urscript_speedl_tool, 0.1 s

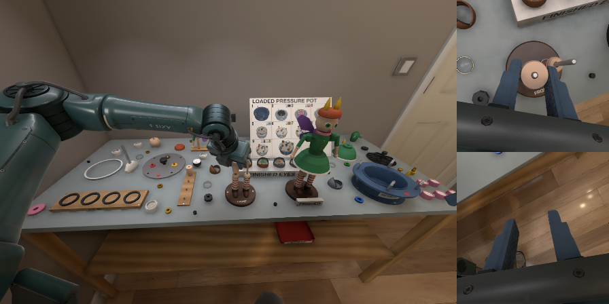R 502 259 212, 6 95 30, 98 1 -22, 35. L 24 304 399, 24 87 44, 88 -1 -47, 27. Base. Camera 1200, 0 54 84, 100 0 0

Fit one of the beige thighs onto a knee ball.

speedl(in_tool([0.000, 0.000, 0.000, 0.00, 0.00, 0.00]), a=5) # right
rq_move(173) # right
speedl(in_tool([-0.013, 0.000, 0.024, 0.00, 0.00, 0.00]), a=5) # left
rq_move(253) # left
set_base([0.000, 0.000, 0.00])
